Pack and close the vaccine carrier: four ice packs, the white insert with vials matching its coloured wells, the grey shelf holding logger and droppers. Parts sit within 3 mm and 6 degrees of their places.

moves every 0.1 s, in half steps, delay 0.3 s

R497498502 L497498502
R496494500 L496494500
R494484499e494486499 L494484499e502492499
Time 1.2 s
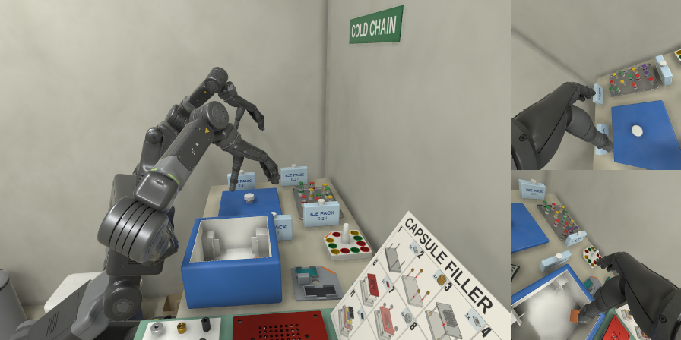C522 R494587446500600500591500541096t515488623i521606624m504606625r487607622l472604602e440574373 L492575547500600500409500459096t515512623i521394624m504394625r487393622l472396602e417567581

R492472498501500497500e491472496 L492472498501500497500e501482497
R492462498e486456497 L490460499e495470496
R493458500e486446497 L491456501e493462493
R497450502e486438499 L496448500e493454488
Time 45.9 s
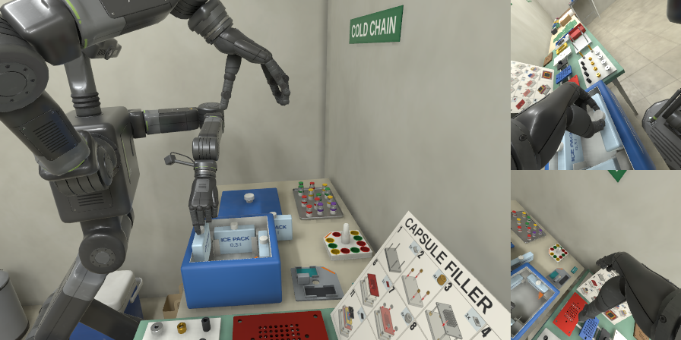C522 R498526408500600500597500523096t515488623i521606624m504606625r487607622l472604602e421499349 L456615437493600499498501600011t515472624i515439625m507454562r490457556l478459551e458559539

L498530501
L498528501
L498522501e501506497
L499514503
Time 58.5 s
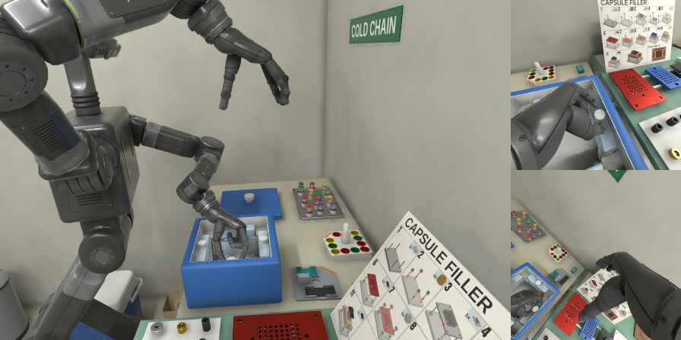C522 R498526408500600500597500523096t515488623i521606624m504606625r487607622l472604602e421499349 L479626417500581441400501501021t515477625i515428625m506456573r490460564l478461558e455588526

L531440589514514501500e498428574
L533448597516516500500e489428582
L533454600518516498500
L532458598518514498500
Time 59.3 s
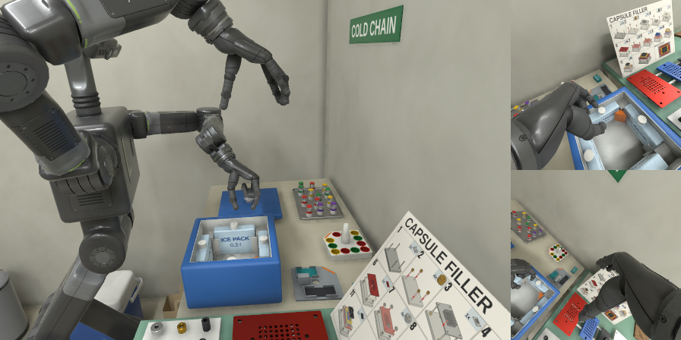C522 R498526408500600500597500523096t515488623i521606624m504606625r487607622l472604602e421499349 L489603447494590457401501517020t515477625i515429625m506456574r490460566l479461560e453562551

L533468604518516496500
L534468601517516494500
L534470601517516494500
L534470601519516493500
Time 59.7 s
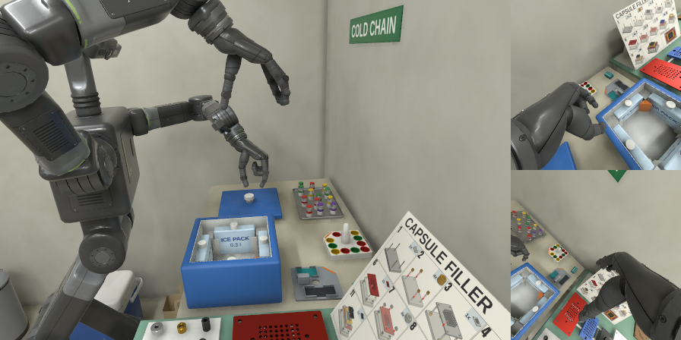C522 R498526408500600500597500523096t515488623i521606624m504606625r487607622l472604602e421499349 L496596469492595470404501528020t515477625i515429625m506456574r490460566l479461560e445552564

L533472604519516493500
L533472604518516491500
L532474602516516492500e474490523
L530478594516516492500e479490520
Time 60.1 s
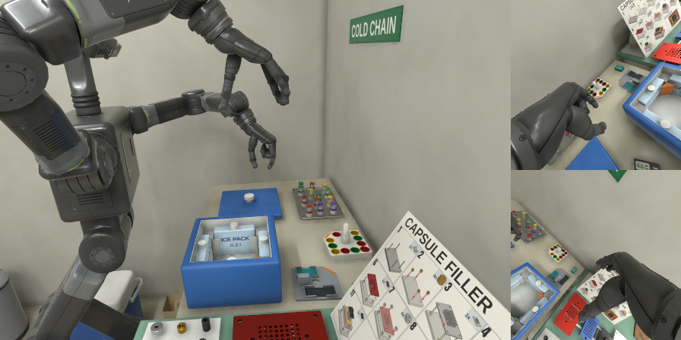C522 R498526408500600500597500523096t515488623i521606624m504606625r487607622l472604602e421499349 L504590491493598483408500539020t515477625i515429625m506456574r490460566l479461560e438549572

L524480581514514492500e483496515
L516486553509508495500e488500507
L507492524505504497500e495496503
hold
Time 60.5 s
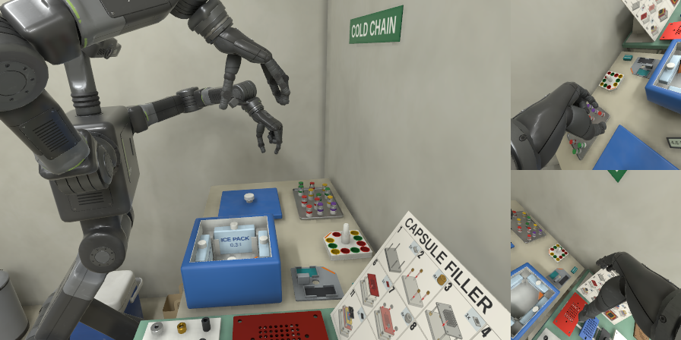C522 R498526408500600500597500523096t515488623i521606624m504606625r487607622l472604602e421499349 L511584512498600496413500549020t515477625i515429625m506456574r490460566l479461560e432547577

hold
hold
hold
hold
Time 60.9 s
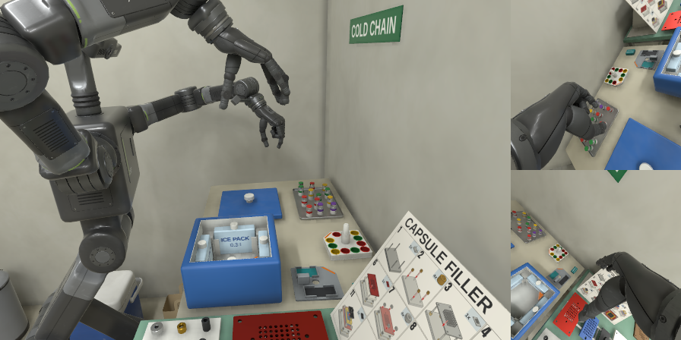C522 R498526408500600500597500523096t515488623i521606624m504606625r487607622l472604602e421499349 L513583519500600500415500553020t515477625i515429625m506456574r490460566l479461560e431546578

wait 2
B500500499
B500500491
B500500478
B500500463
B500501451
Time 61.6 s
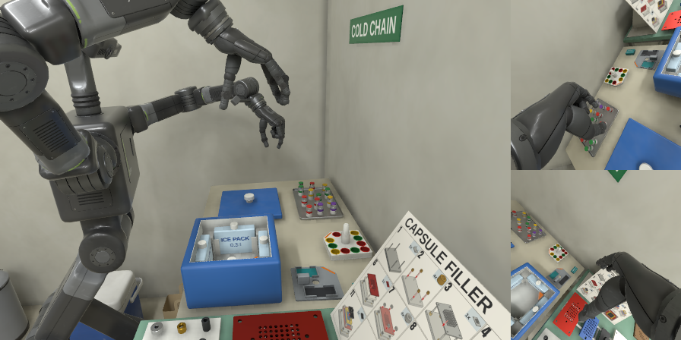C522 R498526408500600500597500523096t515488623i521606624m504606625r487607622l472604602e421499349 L513583519500600500415500553020t515477625i515429625m506456574r490460566l479461560e431546578

B500501441
L497498499 B500501434
B499501429
B499501428
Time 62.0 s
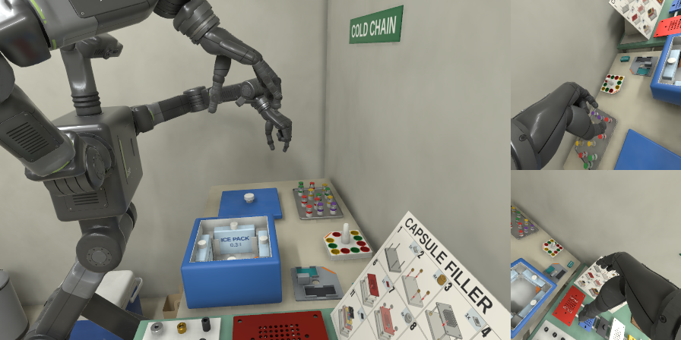C522 R493526397500600500599500513096t515488623i521606624m504606625r487607622l472604602e409499346 L519583506500600500421500561020t515477625i515429625m506456574r490460566l479461560e443546573

B500501430
B500501437
B500501446
B500501455
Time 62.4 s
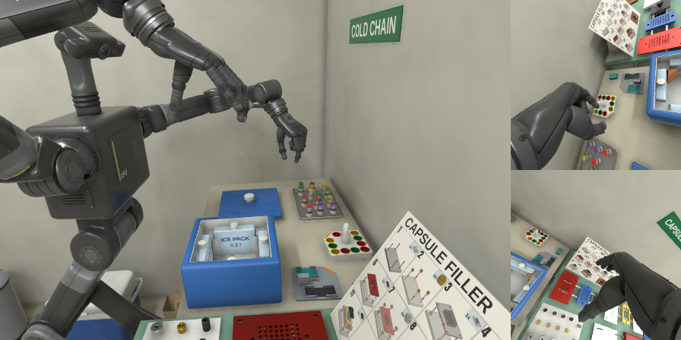C522 R477526377500600500600500492096t515488623i521606624m504606625r487607622l472604602e385499345 L525583478500600500436500577020t515477625i515429625m506456574r490460566l479461560e466546560

B500501469
B500500483
hold
hold
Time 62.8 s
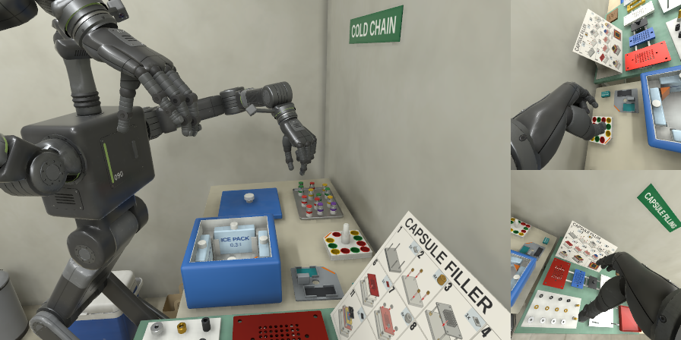C522 R461526364500600500597500475096t515488623i521606624m504606625r487607622l472604602e365499348 L526583455500600500450500586020t515477625i515429625m506456574r490460566l479461560e481546546

hold
hold
hold
R498502501 L498502501
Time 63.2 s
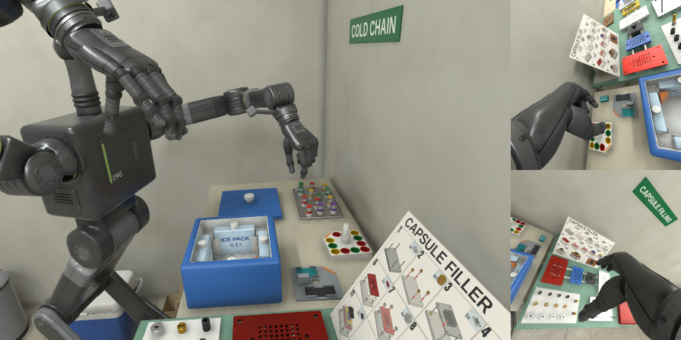C522 R458526362500600500596500472096t515488623i521606624m504606625r487607622l472604602e362499348 L526583451500600500452500588020t515477625i515429625m506456574r490460566l479461560e484546543

R498510501e502514499 L498510501e505532497
R501522502e505528497 L501524502e509560495
R501536502e507542496 L501538502e510576494
R503544501e506548494 L501544502500500500500e510578494
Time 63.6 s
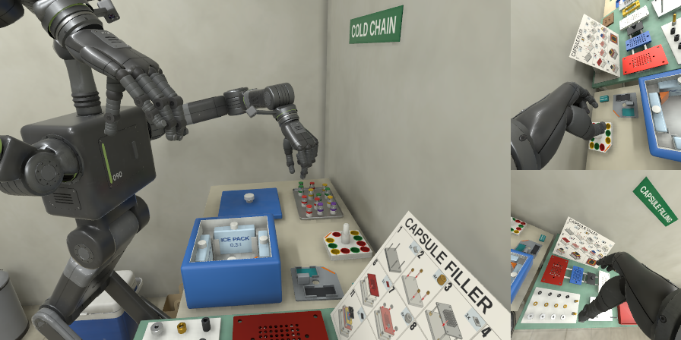C522 R458526362500600500596500472096t515488623i521606624m504606625r487607622l472604602e362499348 L526583451500600500452500588020t515477625i515429625m506456574r490460566l479461560e484546543

R500554500e505554492 L500556500e510582494
R500552500e505552492 L500554500e510578496
R500546500501500502500e506548494 L500546500e510566496
R501542502e507546496 L498542501e510562496
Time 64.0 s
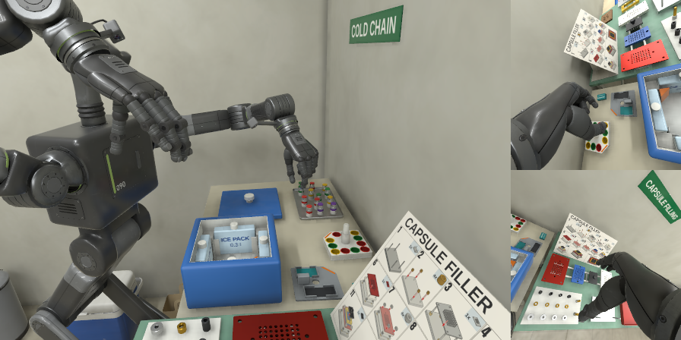C522 R459535362500600500596500472096t515488623i521606624m504606625r487607622l472604602e363507347 L526592451500600500452500588020t515477625i515429625m506456574r490460566l479461560e486561542

R499540503e506548494 L498542501e510562496
R499538503e504548495 L499540503501500502500e510558496
R500538500e506548494 L501538502e511556495
R500538500e507548496 L500536500e512556497
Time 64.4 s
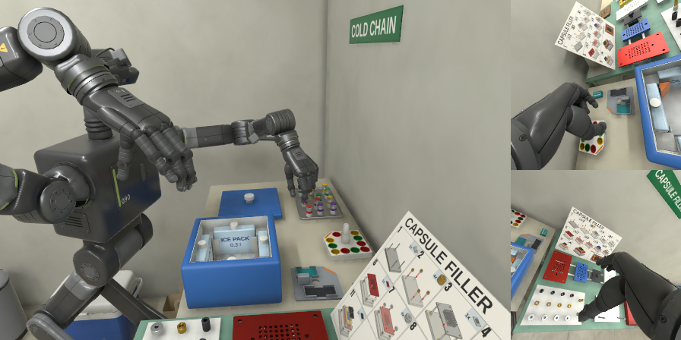C522 R459546361499600500596501472096t515488623i521606624m504606625r487607622l472604602e364518346 L526603451500600500452500588020t515477625i515429625m506456574r490460566l479461560e488576541

R499542503e506552494 L498540501e512562497
R499540503e506552494 L498542501e512562497
R498538501e506550494 L499540503e512560497
R497536502e506550494 L499536503e512560497
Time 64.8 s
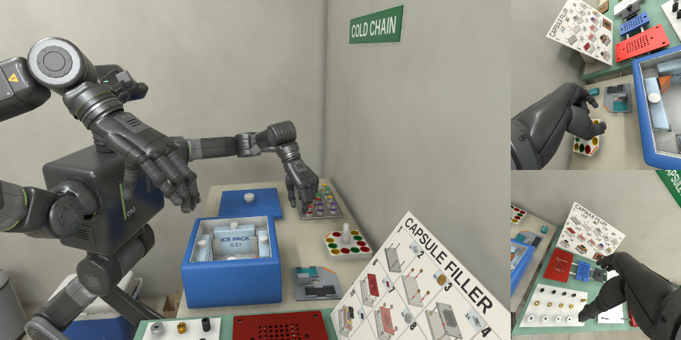C522 R460554361499600500596501472096t515488623i521606624m504606625r487607622l472604602e365528344 L526612451499600501452499588020t515477625i515429625m506456574r490460566l479461560e490588541

R497538502e506552494 L498536501e514562496
R497536502e506552494 L498536501e515562493
R495528503e505550497 L496528500499500498500e516560492
R493514504499500498500e503538501 L496514500e515548491
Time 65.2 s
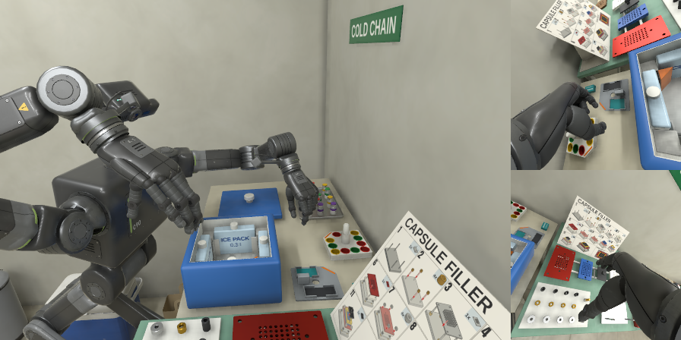C522 R459563361499600500596501472096t515488623i521606624m504606625r487607622l472604602e366539343 L527621451499600501452499588020t515477625i515429625m506456574r490460566l479461560e493602540

R493502504 L497500502e509528492
Le503508493
hold
hold
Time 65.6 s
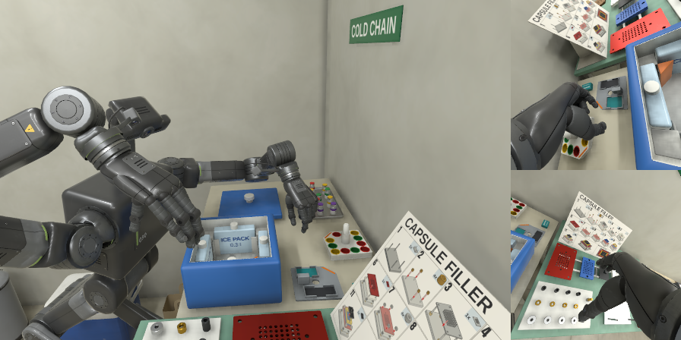C522 R459569361500600500596500472096t515488623i521606624m504606625r487607622l472604602e367549342 L526626451500600500452500588020t515477625i515429625m506456574r490460566l479461560e496614538

hold
hold
R498498501 L506502529t500497500i500501500
L513502560t500493499i500506499m500500499r500500499l500499499
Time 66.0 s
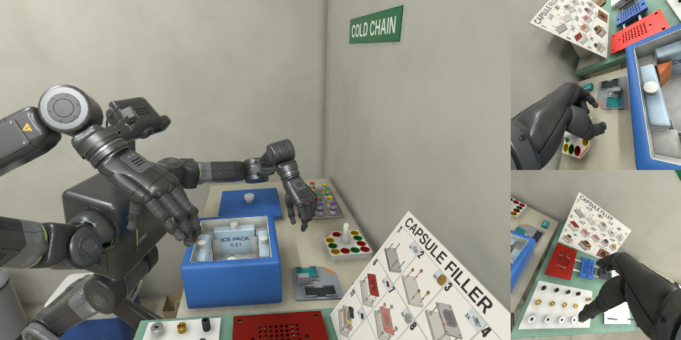C522 R458568362500600500596500472096t515488623i521606624m504606625r487607622l472604602e367550343 L526625451500600500452500588020t515477625i515429625m506456574r490460566l479461560e496615538

L524504589500498500500t500498500i500501500m500500501r500500499l500499500
L529508604500498500500t500502500m500500501r500500501
L533510611500498500500m500500501r500500501
L533510611500498500500
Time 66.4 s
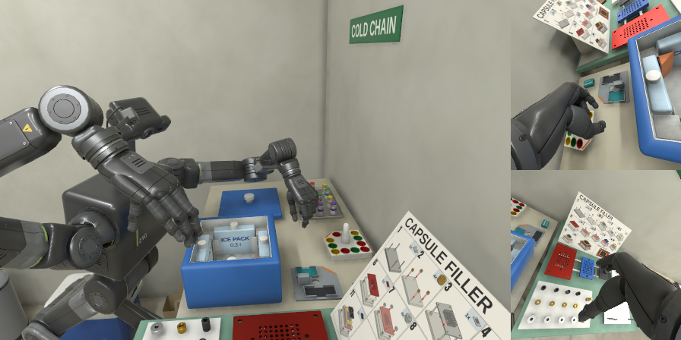C522 R458568361500600500596500472096t515488623i521606624m504606625r487607622l472604602e367550343 L528626458500600500452500588015t515473624i515432625m506456574r490460566l479461559e494615542

L532512609500498500500
L530514611500498500500
L530516611500498500500
L530518606e459490544
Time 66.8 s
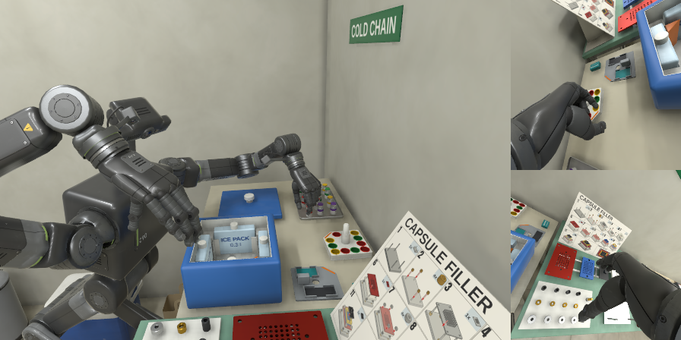C522 R459568362500600500596500472096t515488623i521606624m504606625r487607622l472604602e367550343 L535628481500600500451500587019t515476624i515430625m506456575r490460566l479460560e486616557

L529524602500498500500
L527528589
L518534560
L508534533502498499500
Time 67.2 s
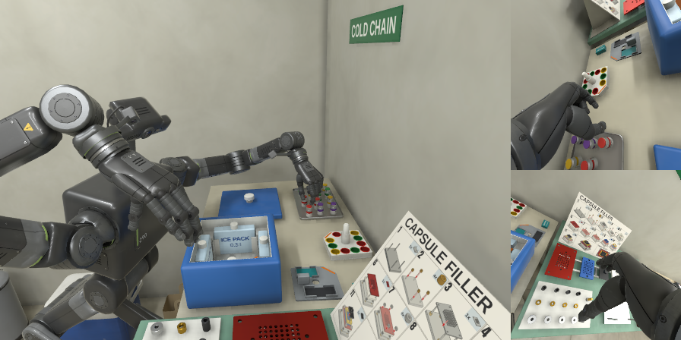C522 R459568362500600500596500472096t515488623i521606624m504606625r487607622l472604602e367550343 L542632504500600499450501586019t515477624i515430625m506456575r490460566l479460560e477615568

L503522512
hold
hold
hold
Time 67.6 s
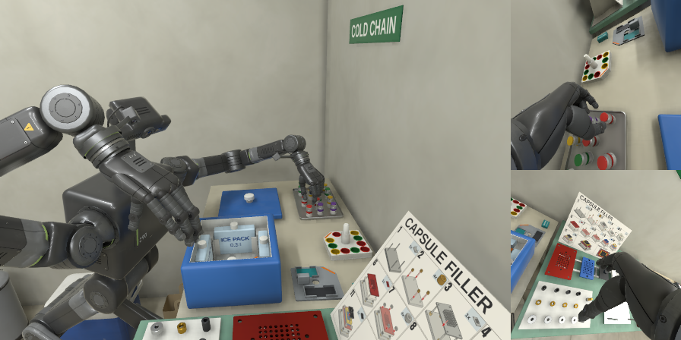C522 R459568362500600500596500472096t515488623i521606624m504606625r487607622l472604602e367550343 L546639516500600500449500586019t515477624i515430625m506456575r490460566l479460560e472615572

hold
L496510498
L497522495501500502500t500497500i500501500
L498526497t500494500i500504500
L499522498
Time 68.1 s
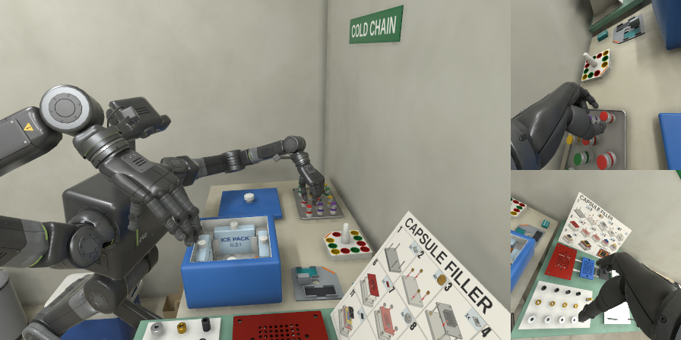C522 R459568362500600500596500472096t515488623i521606624m504606625r487607622l472604602e367550343 L546640516500600500448500586019t515477624i515430625m506456575r490460566l479460560e471616572

L498514501t500495500i500504500
Lt500496500i500504500
Lt500496500i500504500
Lt500496500i500504500
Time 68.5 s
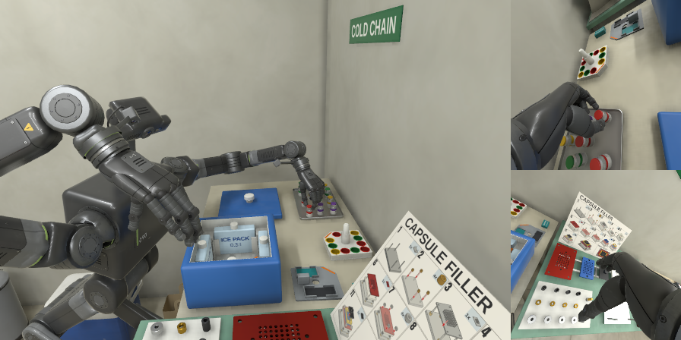C522 R459568362500600500596500472096t515488623i521606624m504606625r487607622l472604602e367550343 L546645515499600500448499586012t515471624i515433625m506456575r490460566l479460560e471617572

Lt500498499i500502499r500500499
Lt501494498i501506498m500500498r500500498l500500498
Lt501489497i502510497m500500497r500500497
L499486498t501489497i501510497m500500497r500500497l501500497
L498466497i501510497m500500497r500500497
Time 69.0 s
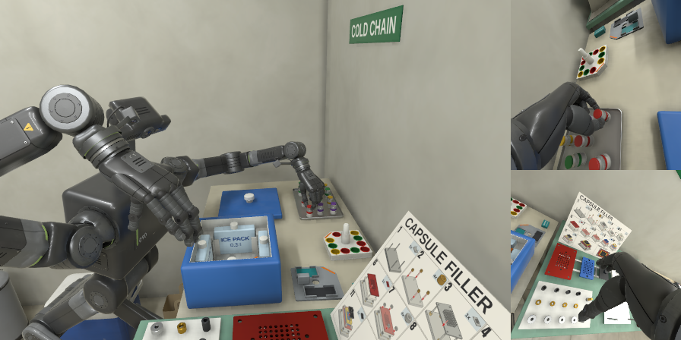C522 R459568362500600500596500472096t515488623i521606624m504606625r487607622l472604602e367550343 L546645515499600500448499586008t515469625i515436626m506456575r490460566l479460560e470617572

L506452480500494500500m500500497r500500497l501499498
L518450454500482500500m500500497r500500497l500500498
L528460427500472500500m500500497r500500497l500500498
L534470411500466500500
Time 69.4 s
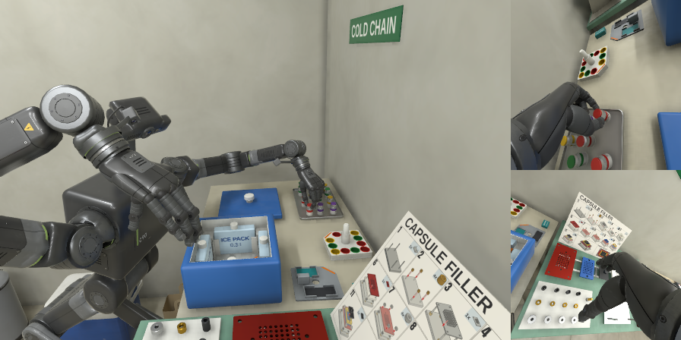C522 R459568362500600500596500472096t515488623i521606624m504606625r487607622l472604602e367550343 L546642515499600500448499586007t515468624i515436625m506456571r490460563l479460557e471617572

L538482404500464500500m500500497r500499497l500499498
L538488402500464500500e555496433
L538500404499464498500t500490497m500500497l500499498
L536510413499466498500
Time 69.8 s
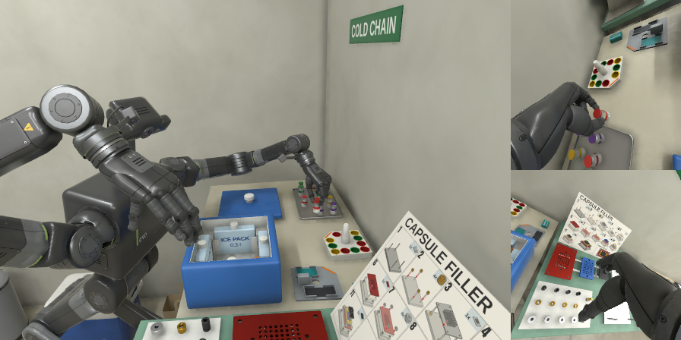C522 R459568362500600500596500472096t515488623i521606624m504606625r487607622l472604602e367550343 L551634502499600500434499575007t515467624i515436625m507456568r490460560l479460554e480616563

L527520429499472498500m500499498r500499499l500499498
R497498502 L514530458500482500500
L504528483
L501514497m500500499r499499499
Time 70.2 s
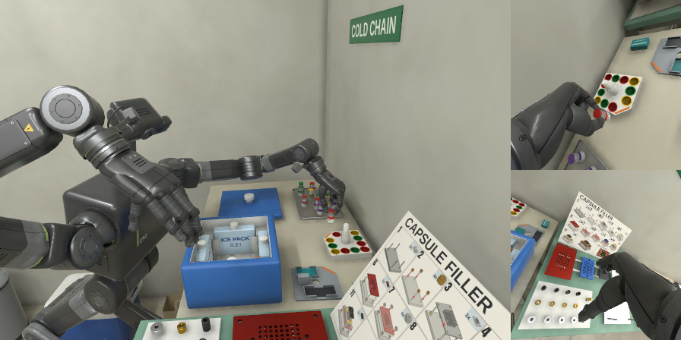C522 R459568362500600500596500472096t515488623i521606624m504606625r487607622l472604602e367550343 L559635482499600500417499556007t515467624i515436625m507456564r490459557l478459552e491616549

L498502501499500498500
hold
hold
L498500501
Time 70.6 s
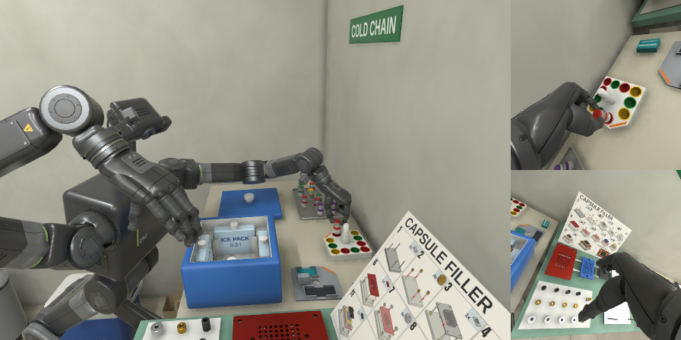C522 R459568362500600500596500472096t515488623i521606624m504606625r487607622l472604602e367550343 L562640476499600500413499549007t515467624i515436625m507455563r490458556l478458551e493619544

L498506504
L498512504
L498518501
L498520501
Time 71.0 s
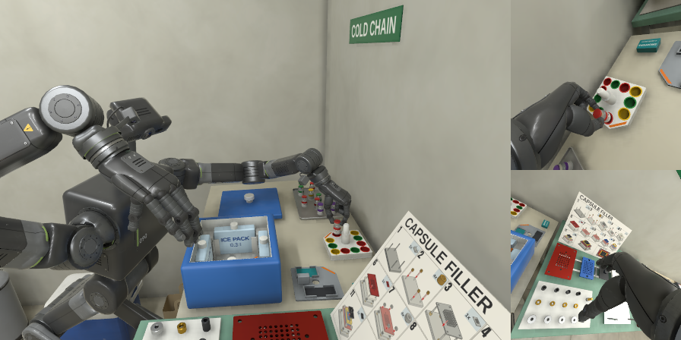C522 R459568362500600500596500472096t515488623i521606624m504606625r487607622l472604602e367550343 L562640476499600499413500549007t515467624i515436625m507455562r490458556l478458551e493619544

L498518501t501492498i501508498r500499500
L498512501t500497499i500503499r500499500
Lt500501500i500499500r500501500
Lt500501500i500499500r500501500
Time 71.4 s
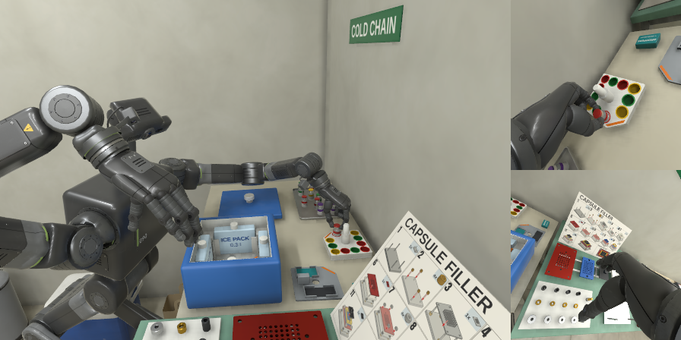C522 R459568362500600500596500472096t515488623i521606624m504606625r487607622l472604602e367550343 L562644476499600499413500549007t515467624i515436625m507455562r490458556l478458551e492621545

Lt500502500i500498500
Lt500502500i500498500
Lt500503500i500497500
L498498501t500504500i500498500m500501503r500501502l500501502
Lt500504500m500501506r500501504l500501503
Lm500500507l501502506
L498486501t500503500i500499500m500500506r500501506l501501503
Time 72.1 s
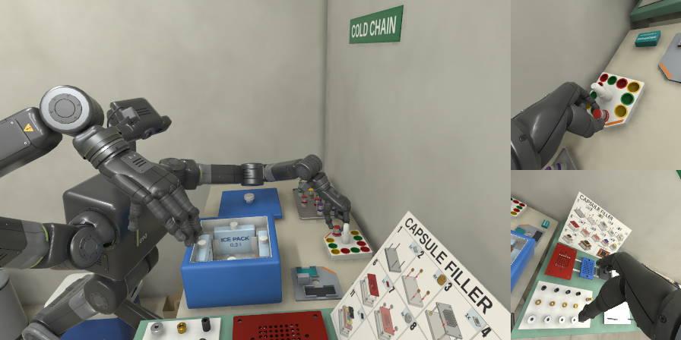C522 R459568362500600500596500472096t515488623i521606624m504606625r487607622l472604602e367550343 L562646476499600499413500549012t515471624i515433625m507455562r490458556l478458551e492621545

L499464503i500499500m500500502
L497446518501496497500m499500502r500500504l500500502
L496442547502492499500m499500502r500500502l500500503
L497452575500488500500m500500502r500500502l500500502
